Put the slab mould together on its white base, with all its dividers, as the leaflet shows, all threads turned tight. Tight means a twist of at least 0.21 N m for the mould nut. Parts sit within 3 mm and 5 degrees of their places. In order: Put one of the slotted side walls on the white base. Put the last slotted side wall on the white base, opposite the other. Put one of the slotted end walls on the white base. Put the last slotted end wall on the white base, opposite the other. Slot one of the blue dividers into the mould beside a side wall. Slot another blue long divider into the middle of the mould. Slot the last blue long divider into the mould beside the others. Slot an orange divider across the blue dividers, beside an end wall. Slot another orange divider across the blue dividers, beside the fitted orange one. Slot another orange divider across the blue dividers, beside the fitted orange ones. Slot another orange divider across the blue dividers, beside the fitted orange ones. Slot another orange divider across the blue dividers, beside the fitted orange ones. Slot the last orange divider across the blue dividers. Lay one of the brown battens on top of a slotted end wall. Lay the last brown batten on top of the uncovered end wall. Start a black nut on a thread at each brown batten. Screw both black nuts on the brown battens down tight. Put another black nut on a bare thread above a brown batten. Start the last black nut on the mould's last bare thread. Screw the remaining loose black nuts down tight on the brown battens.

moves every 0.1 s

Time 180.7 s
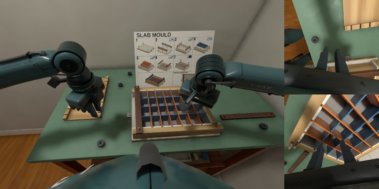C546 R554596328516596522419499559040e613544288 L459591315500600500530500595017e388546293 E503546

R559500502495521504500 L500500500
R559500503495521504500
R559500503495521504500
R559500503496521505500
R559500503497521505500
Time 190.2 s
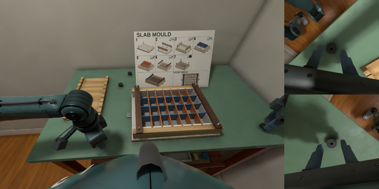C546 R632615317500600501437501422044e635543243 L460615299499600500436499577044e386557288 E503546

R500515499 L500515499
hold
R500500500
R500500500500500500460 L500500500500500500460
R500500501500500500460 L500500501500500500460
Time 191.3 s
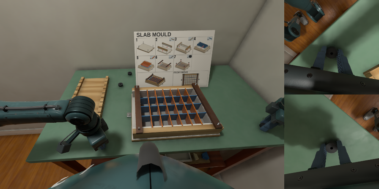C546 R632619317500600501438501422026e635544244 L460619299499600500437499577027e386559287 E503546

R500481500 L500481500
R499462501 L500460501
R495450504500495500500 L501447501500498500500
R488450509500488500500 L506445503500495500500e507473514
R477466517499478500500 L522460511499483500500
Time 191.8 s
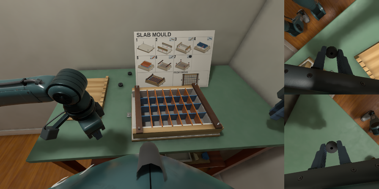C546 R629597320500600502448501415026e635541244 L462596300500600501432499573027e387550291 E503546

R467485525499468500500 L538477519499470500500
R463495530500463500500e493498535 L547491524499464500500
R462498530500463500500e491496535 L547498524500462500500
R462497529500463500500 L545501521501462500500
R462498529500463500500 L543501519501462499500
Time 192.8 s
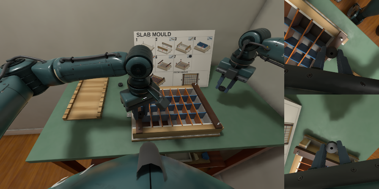C546 R588593351500600500575500433026e619542280 L499592313499600500416499445027e425549313 E503546

R462498529500463500500 L497502480501463500500e498503499
R462498529500463500500 L495506481500469500500
R464499528501464500500 L496509485499477500500
R471504523501471500500 L498507492499488500500
R479508516501479500500 L500502497500496500500
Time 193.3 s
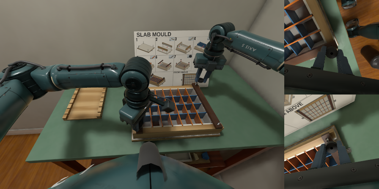C546 R570594365500600500599500488026e603541296 L497595305500600500446500416027e424552313 E503546

R490507508500489500500
R497502502500496500500 L500500500
R500500500
hold
hold
R500502500 L500502500
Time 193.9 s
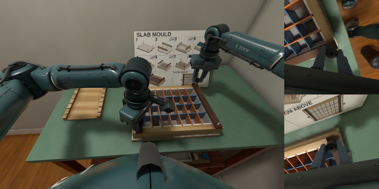C546 R568595366500600500600500495026e600542298 L497595305500600500446500416027e424552313 E503546

R500504499 L500503500
R500505499 L500505500
R501506500 L500506500
R500506500 L500506500
R500506500 L500505500
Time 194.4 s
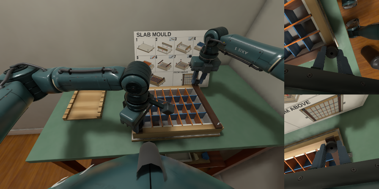C546 R568598366500600500600500495026e600543298 L497598305499600500446500416027e423554312 E503546

L500503500
hold
L500500500
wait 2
R499500500 L500501500
R499501500500504501500 L500501500500504500500
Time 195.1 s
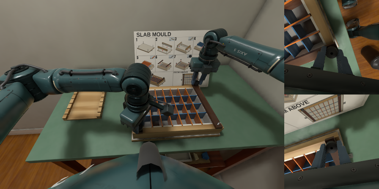C546 R568599366500600500600500494026e600544298 L497599305499600500445500416027e423554312 E503546

R499501500500524501500 L500501500500524499500
R499501500500545500500 L501501500500546499500
R499501500500555500500 L501501500501556499500
R499501500500556501500 L501501500501558499500
R499501500500556500500 L501501500500558499500
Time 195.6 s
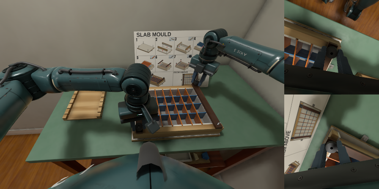C546 R568599366500600500561500421026e600544298 L497599305500600501401500489027e423553313 E503546

R499501500500557500500e500498499 L501501500500559499500e499492501
R499501500500557500500 L501501500500559499500
R499501500500557500500 L501501500500558499500
R499501500500557500500 L501501500500559499500
R499501500500557500500 L501501500500559499500
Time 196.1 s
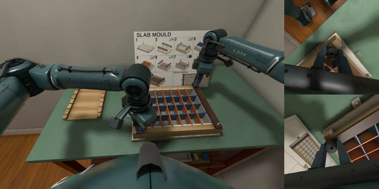C546 R568599366500600500460500408026e600544298 L497599305500600500444499583027e423550313 E503546

R499501500500557500500 L501501500500558499500
R499501500500557500500 L501501500500558499500
R499501500500557500500 L500501500499558499500
R499501500500557500500 L500501499499559499500e499496500
R499501500500557500500 L500501500500559499500
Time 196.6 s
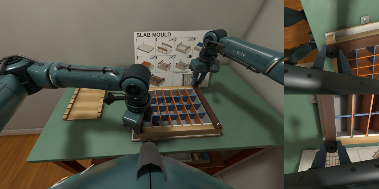C546 R568599366500600500401500490026e600546298 L497599305500600500548500588027e423548313 E503546

R499501500500557499500 L500501500500559499500
R499501500500557499500 L500501500500559499500
R499501500500557499500 L500501500500559499500
R499501500500556500500 L500501500500558499500
R499501500500556500500 L500501500500558499500e499493501
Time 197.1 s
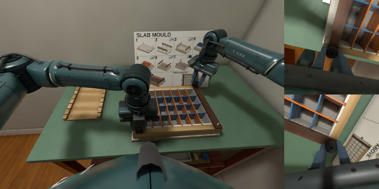C546 R568599366500600500442500582026e600546298 L497599305499600499600501499027e423547313 E503546

R499501500500557500500e501500499 L500501500500558499500
R499501500500557500500 L500501500500559499500
R499501500500557500500 L500501500500559499500
R499501500500557500500 L500501500500559499500
R499501500500556500500 L500501500500558499500
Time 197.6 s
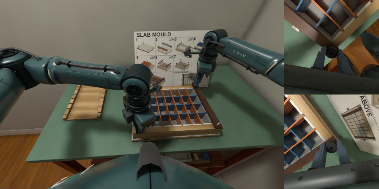C546 R568599366500600500543500590026e600547298 L497599305499600500545501411027e423543314 E503546

R499501500500553500500 L500501500500555499500
R499501500500534500500 L500501500499534499500
L500501500499512499500
hold
L500501500500500500500
hold
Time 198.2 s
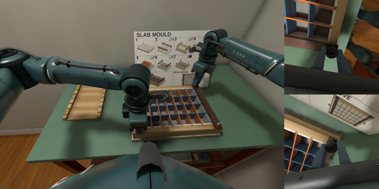C546 R568599366500600500575500566026e600547298 L497599305499600500504500400027e423543314 E503546

R499501500500500500510 L500501500500499500510
R499501500500500500507 L500501500500499500506
hold
L500500500
hold
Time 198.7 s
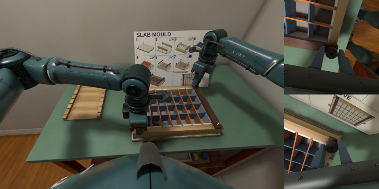C546 R568599366500600500576500565033e600547298 L497599305500600500505500400033e423543314 E503546

hold
R501500500500495500500 L500500500500496500500
R501500500500475500500 L500500500500476500500
R500500500500453500500 L500500500499453501500
R500500500500443500500 L500500500499442501500
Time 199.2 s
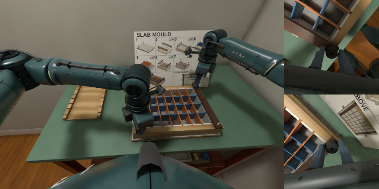C546 R568599366500600500538500593033e600547298 L497599305499600499549500413033e423544314 E503546

R500500500500441500500 L501499500500441500500e500499500
R500500500500440500500 L500500500500441500500
R500500500500441500500 L500500500500441501500
R500500500499441500500 L500500500500441501500
R500500500499440500500 L501500500500440500500
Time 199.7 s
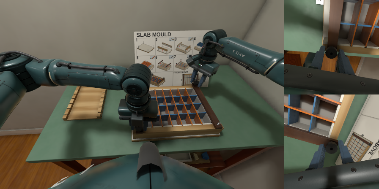C546 R568599366500600499434501575033e600546298 L497599305500600499600500505033e423546313 E503546

R500500500500441501500 L500500500500440500500
R500500500500441501500 L500500500500440501500e500502500
R501500500500440500500 L500500500499441501500
R500500500500440500500 L500500500499441500500
R500500500500440500500 L500500500500440500500
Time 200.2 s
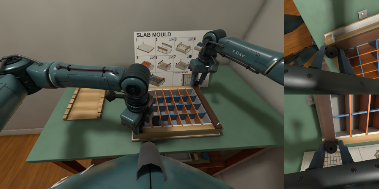C546 R568599366501600500403501475033e600546298 L497599305501600499540500591033e422548313 E503546

R500500500500441501500 L500500500500440501500e500502500
R500500500500441501500 L500500500500441501500
R500500500500440501500 L500500500500440500500
R500500500500441500500 L500500500500441500500
R500500500500441500500 L500500500499440500500e500501500
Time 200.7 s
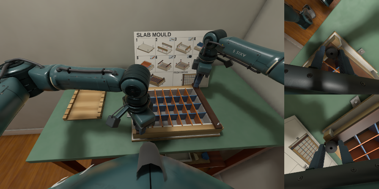C546 R568599366500600500479500402033e600545298 L497599305501600500436500577033e422550313 E503546

R500500501500440500500 L500500500499440500500
R500500500500440501500 L500500500500441501500
R500500500500440501500 L500501500500441501500
R500500500500440500500 L500500500500440500500
R500500500500441500500 L500500500500440500500
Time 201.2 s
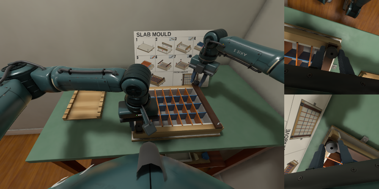C546 R568599366500600500579500438033e600544298 L497599305500600501403500477033e423552313 E503546

R500500500500441500500 L500500500500441500500
R500500500500440500500 L500500500500440500500e501504499
R500500500500444500486 L500500500499444500487
R500500500500466500500 L500501500499466500500
R500500500500488500500 L500500500500488500500
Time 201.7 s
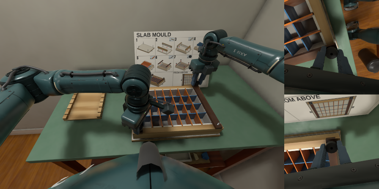C546 R568599366500600500598500519026e600544298 L497600305500600500454500411028e423555312 E503546

R499500500
R499500500500504500500 L500500500500504500500
R499500500500525500500 L500500500500525500500
R499500500500547500504 L500500500501547500500
R499500500500558500500 L500500500501558499500
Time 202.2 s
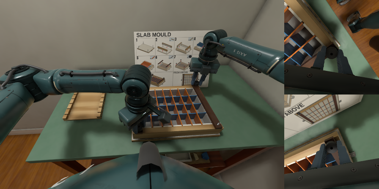C546 R568599366500600500597500474026e600544298 L497600305499600501419500441027e423554312 E503546

R499500500500559500500 L500500500500559499500
R499500500500560500500 L500500500500560499500e498491501
R499500500500559500500 L500500500500559499500
R499500500500560500500e500498500 L501500500500560499500
R499500500500559500500 L501500500500559499500
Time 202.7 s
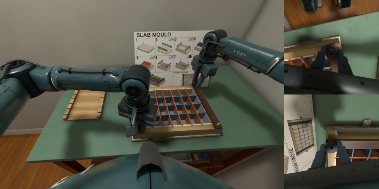C546 R568600366500600500519500402026e600545298 L497600305500600500411500546027e423551313 E503546

R499500500500559500500 L501500500500559499500
R499500500500560500500 L501500500500560499500
R499500500500559500500 L501500500500560498500
R499500500500559500500 L501500500500559498500
R499500500500560500500 L501500500500560499500
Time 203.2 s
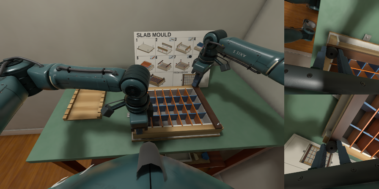C546 R568600366500600501421500439026e600545298 L497600305501600500501500600027e422549313 E503546

R499500500500560500500 L501500500500560499500
R499500500500559500500 L501500500500559499500e500493501
R499500500499559500500 L501500499500559499500
R499500500499559500500 L501500499500559499500
R499500500500559500500 L501500499500560499500
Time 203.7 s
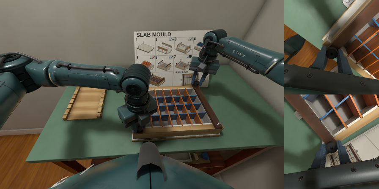C546 R568599366500600500410500544026e600546298 L497600305500600499590501544027e422546313 E503546

R499500500500559500500 L501500499500559499500
R499500500500559499500 L501500499500559499500
R499500500500560499500e499498501 L500500499500560499500
R499500500500559500500 L500500499500559499500
R499500500500559500500 L500500499500560499500
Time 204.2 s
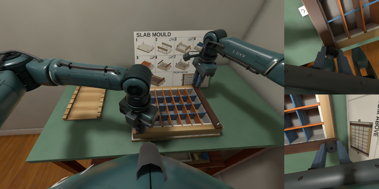C546 R568599366500600500499500600026e600546298 L497600305499600500579501439027e423545314 E503546

R499500500500560500500 L500500499500560499500e500496500
R499500500500559500500 L500500499499559499500
R499500500500555500500 L500500499499555499500
R499500500500535500500 L500500500499535499500
R499500500500513500500 L500500500500513500500
